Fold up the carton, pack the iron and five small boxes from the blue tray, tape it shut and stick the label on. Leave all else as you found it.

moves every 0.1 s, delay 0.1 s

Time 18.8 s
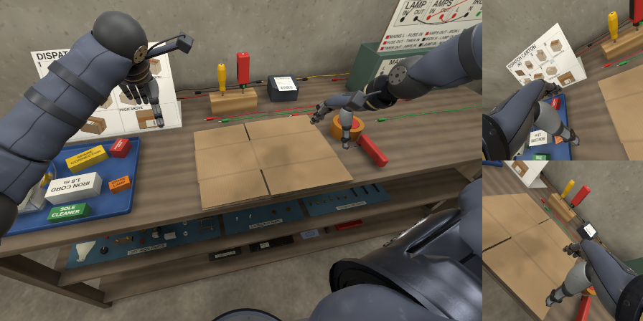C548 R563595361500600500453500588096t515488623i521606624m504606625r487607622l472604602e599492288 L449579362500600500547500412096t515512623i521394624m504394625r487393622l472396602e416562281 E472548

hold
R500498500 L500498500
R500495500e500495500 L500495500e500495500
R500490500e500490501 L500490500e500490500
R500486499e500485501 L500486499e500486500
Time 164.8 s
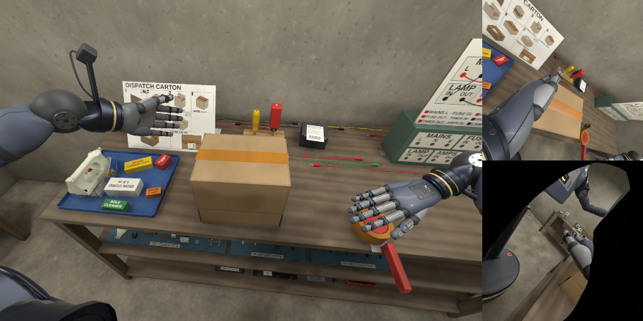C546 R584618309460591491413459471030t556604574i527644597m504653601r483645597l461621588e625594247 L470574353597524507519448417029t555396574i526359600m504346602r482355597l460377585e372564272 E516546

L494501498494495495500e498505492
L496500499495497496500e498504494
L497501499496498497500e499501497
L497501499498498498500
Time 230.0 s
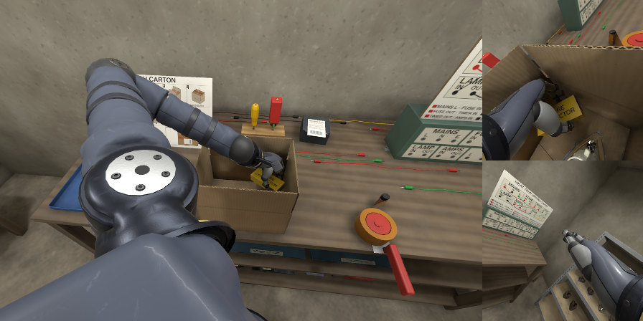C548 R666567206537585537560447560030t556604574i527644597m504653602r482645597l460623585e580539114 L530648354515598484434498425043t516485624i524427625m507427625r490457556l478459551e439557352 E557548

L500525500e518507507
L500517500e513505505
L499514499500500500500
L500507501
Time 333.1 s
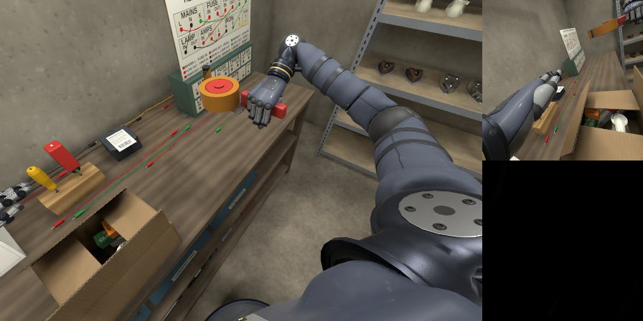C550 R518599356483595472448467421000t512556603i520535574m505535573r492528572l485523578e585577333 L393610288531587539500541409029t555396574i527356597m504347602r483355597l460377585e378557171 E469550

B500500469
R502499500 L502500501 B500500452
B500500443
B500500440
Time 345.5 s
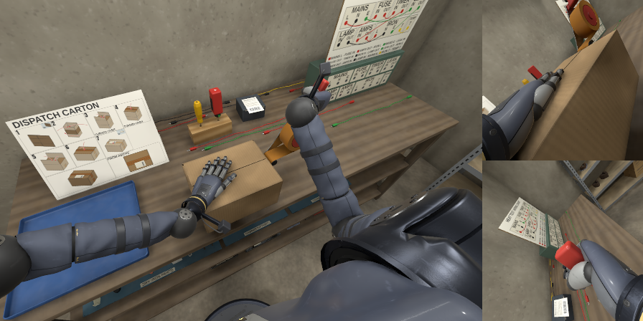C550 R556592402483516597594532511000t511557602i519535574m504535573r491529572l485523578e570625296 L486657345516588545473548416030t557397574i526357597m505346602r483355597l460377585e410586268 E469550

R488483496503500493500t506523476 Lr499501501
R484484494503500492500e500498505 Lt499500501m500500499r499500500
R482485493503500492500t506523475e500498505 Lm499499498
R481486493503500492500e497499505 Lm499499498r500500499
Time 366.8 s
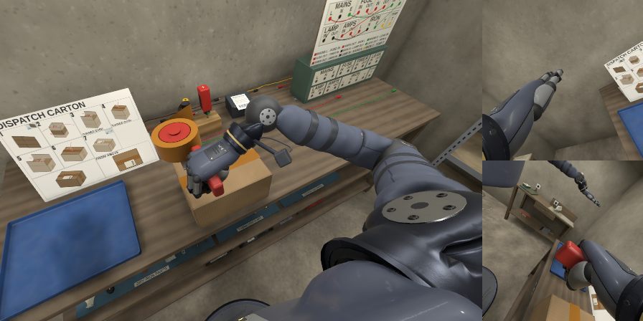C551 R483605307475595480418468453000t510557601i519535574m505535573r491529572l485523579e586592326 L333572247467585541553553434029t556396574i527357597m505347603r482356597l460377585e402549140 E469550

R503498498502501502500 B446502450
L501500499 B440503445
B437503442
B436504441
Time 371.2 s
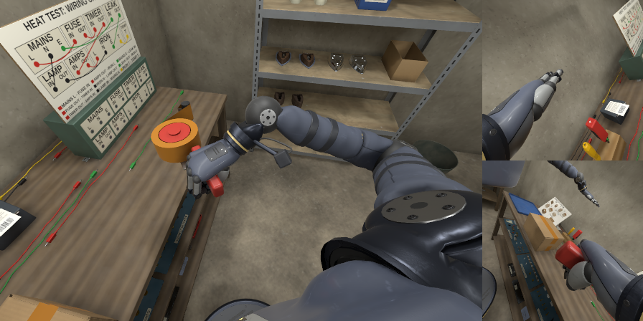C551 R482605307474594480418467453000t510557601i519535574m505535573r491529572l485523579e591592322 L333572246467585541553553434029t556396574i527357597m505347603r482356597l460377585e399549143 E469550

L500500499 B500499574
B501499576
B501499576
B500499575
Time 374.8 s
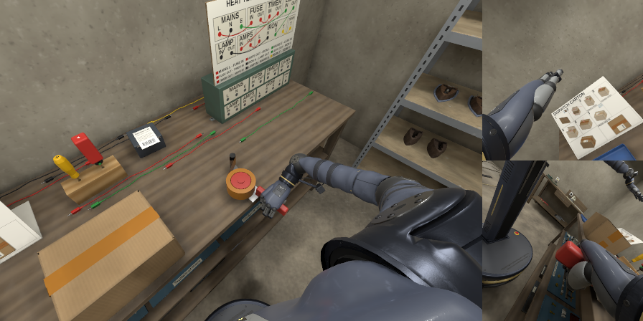C551 R529683333475595479438468428000t510557601i519535574m505535573r491529572l485523579e593606308 L333572247467585541553553434029t556396574i527357597m505347603r482356597l460377585e401549141 E469550

hold
R500499500
hold
R500500500499500500500t505518483i500501497m500499498r499499496l504500496
Rt500506494i500500499m500501500r500500498l502500498
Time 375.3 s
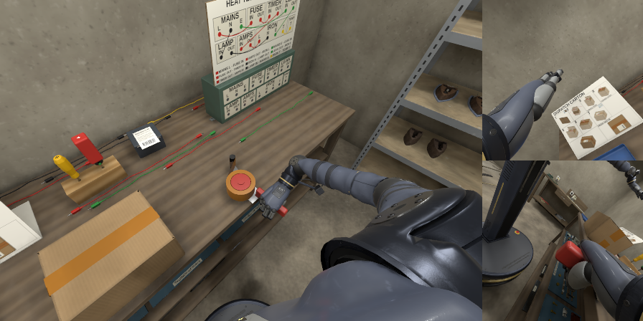C550 R529685333475595480438468428000t510557601i519535574m505535573r491529572l485523579e592607308 L333572247467585541553553434029t556396574i527357597m505347603r482356597l460377585e401549141 E469550

R500499500501500501500t500499500i500501500m500502501r500501500l499500500
Rt499498500i500501501m500504502r500501501l499501501
Rt499498500i500502501m500505502r499502501l498501501
Rt498498500i500502502m500505502r499502501l498502501
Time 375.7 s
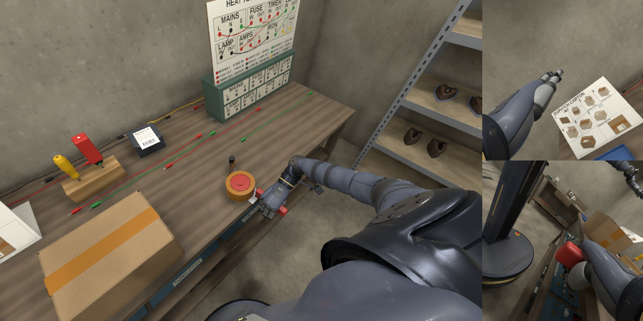C550 R529685332476595478438468429000t511554604i519535575m505535574r491529574l482524580e591607309 L333572247467585541553553434029t556396574i527357597m505347603r482356597l460377585e401549141 E469550

Rt497480512i502513532m500516529r497520530l493522520
Rt498465517i502532546m500536544r497537542l491543527
Rt501456516i502537540m499546545r496546539l492549524
Rt507463509i500527517m499528521r499526516
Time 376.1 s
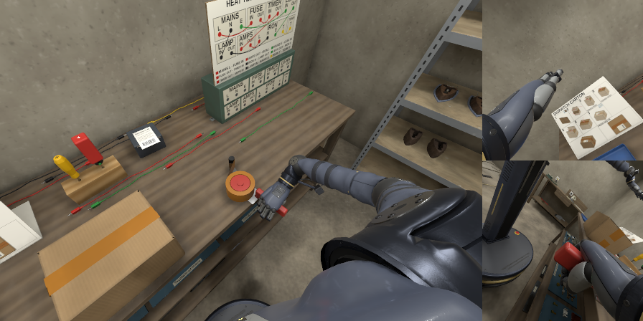C550 R528685333475595479438468429000t509536615i521546606m505548602r489545603l476544600e591607309 L333572247467585541553553434029t556396574i527357597m505347603r482356597l460377585e401549141 E469550

Rt506489503i499514505m500512506r500515505l501519502
Rt504504500i500507502m500502501r500507502
Rt501510500i500506501l501505500
Rt500505500r500504501
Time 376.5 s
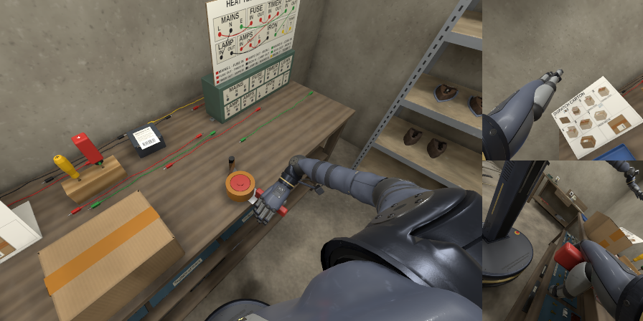C550 R529685333475595479438468428053t515510624i521577625m504579625r487578621l473581610e591607309 L333572247467585541553553434029t556396574i527357597m505347603r482356597l460377585e401549141 E469550

Ri500502500
Rm500501500
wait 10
R501498500
R503488503
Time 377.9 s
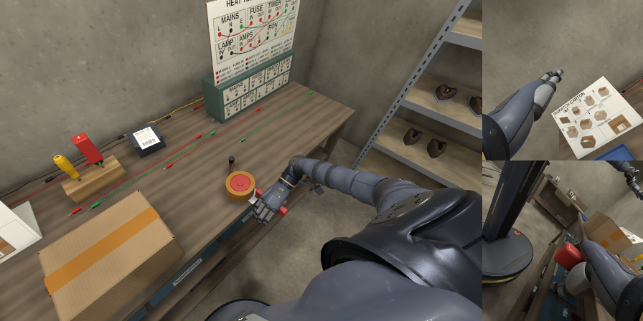C550 R529685333475595479438468428052t515513624i521580625m504580625r488581622l473583610e591607309 L333572247467585541553553434029t556396574i527357597m505347603r482356597l460377585e401549141 E469550

R506478505
R507473506501500500500
R507473506502501498500
R505478505506503492500
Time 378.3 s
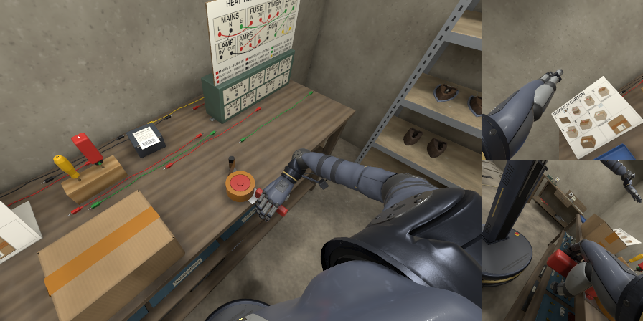C550 R531675335476595481437469428052t515513624i521580625m504580625r488581622l473583610e598601309 L333572247467585541553553434029t556396574i527357597m505347603r482356597l460377585e401549141 E469550

R503486503510504487500
R501492501511505485500
R500496500511505485500
R499498500507503491500
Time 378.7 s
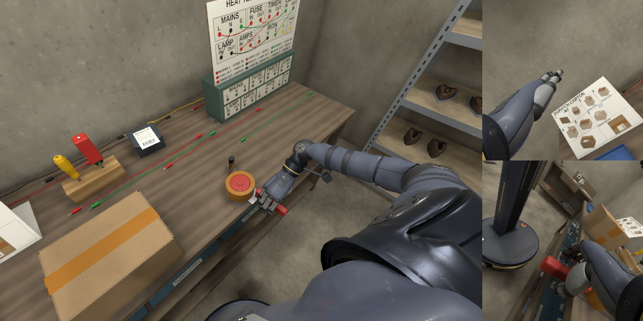C550 R533670337492599494430490429052t515513624i521580625m504580625r488581622l473583610e603594310 L333572247467585541553553434029t556396574i527357597m505347603r482356597l460377585e401549141 E469550

hold
hold
R501500501500500500500
Rt500505500i500496500m500496500r500496500l500498500
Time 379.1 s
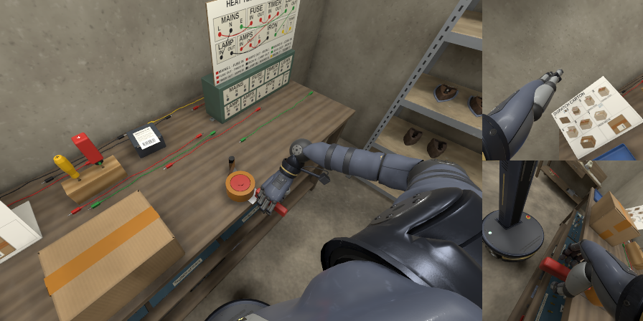C550 R533669337500600500428500431052t515513624i521580625m504580625r488581622l473583610e604592310 L333572247467585541553553434029t556396574i527357597m505347603r482356597l460377585e401549141 E469550

R500500501500498500500r500495500l500497500
R499500502500497500500t500505500i500495500m500496500r500495500
R499500503500496500500t500504500i500496500m500496500r500495500l500497500
R499500504500496500500t500504500i500496500m500496500r500495500l500497500
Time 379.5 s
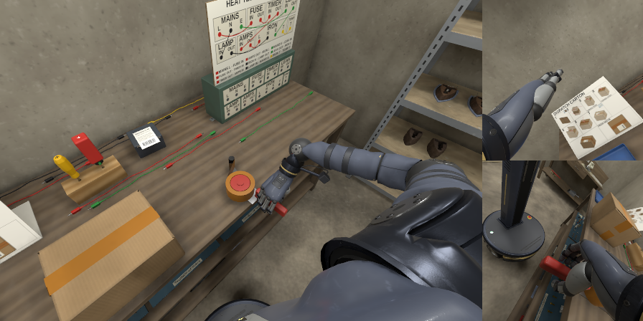C550 R533669337500600500429500429044t515518624i521576625m504576625r488576622l473580610e603593311 L333572247467585541553553434029t556396574i527357597m505347603r482356597l460377585e401549141 E469550

Rt500504500i500496500m500496500r500495500
Rt500504500i500496500m500496500r500495500l500497500
R500500500t500504500i500496500m500496500r500495500l500497500
Rt500504500i500496500m500496500r500495500l500497500
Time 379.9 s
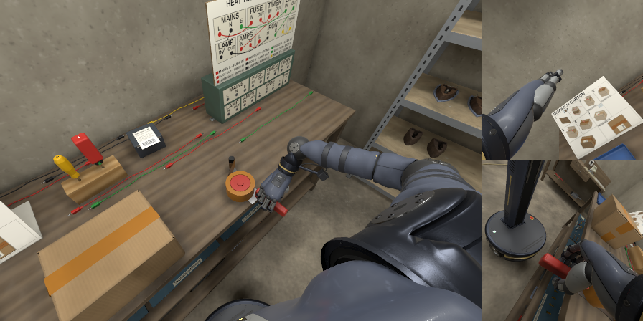C550 R533669338500600500432500427034t515522625i521571625m504572625r488570622l473577610e602594311 L333572247467585541553553434029t556396574i527357597m505347603r482356597l460377585e401549141 E469550

Rt500504500i500496501m500496501r500495500l500497500
Rt500505500i500496501m500496501r500495500l500496500
Rt499505500i500495500m500495500r500495500
R498500502t499505500i500493500m500494500r500500499l500496500
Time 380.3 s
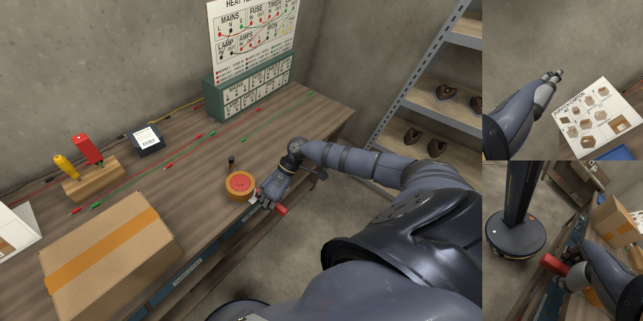C550 R533669338500600500432500427025t516527625i521566626m504567626r488565622l472573610e602594311 L333572247467585541553553434029t556396574i527357597m505347603r482356597l460377585e401549141 E469550

R490500510t499500500i500493500m500494500l500495500
R481500519500501500500i500499500m500497500r500501500l500495500
R476500523500502500500t501518495i499492497m500496498r500499500l500490500
R475500524500502500500t504536486i499486494m500494496r500497499
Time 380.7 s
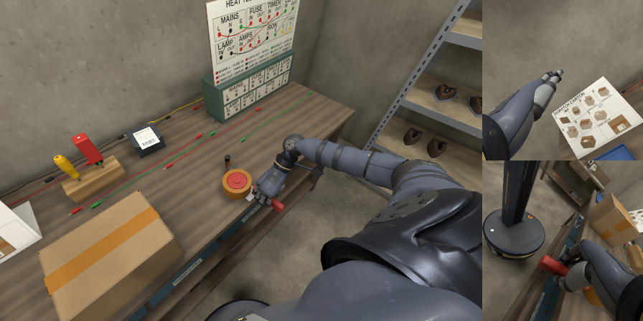C550 R527669344500600500431500428020t515527625i521561626m504562626r487564621l472566610e594598315 L333572247467585541553553434029t556396574i527357597m505347603r482356597l460377585e401549141 E469550

R475500524t506545477i499479490m500489494r500494498
R476500523500502500500t506542478i499478490l501495499
R477500523t504541479i498475489m501487494l501495499e472503515
R477499523501502500500
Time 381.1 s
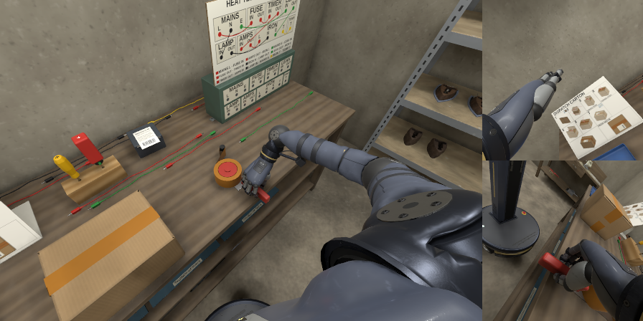C550 R518670353500600500430500429016t517532624i522562626m504562625r487562621l472561610e585601319 L333572247467585541553553434029t556396574i527357597m505347603r482356597l460377585e401549141 E469550

R476499524i496474489l501497499
R477500522500501500500t499542478i492476489m500489495
R486500513500501500500
hold
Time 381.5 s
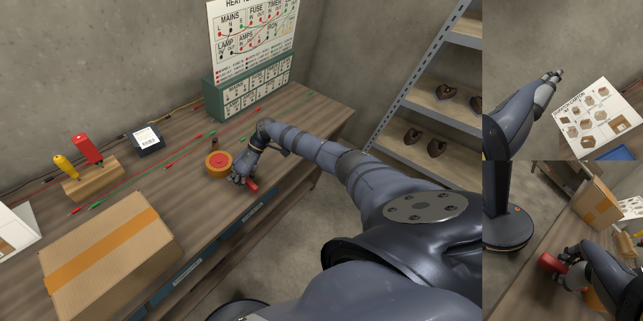C550 R507669364500600500428500431015t519531624i523562626m504561625r487561620l473559609e569602326 L333572247467585541553553434029t556396574i527357597m505347603r482356597l460377585e401549141 E469550

R501499500
hold
hold
hold
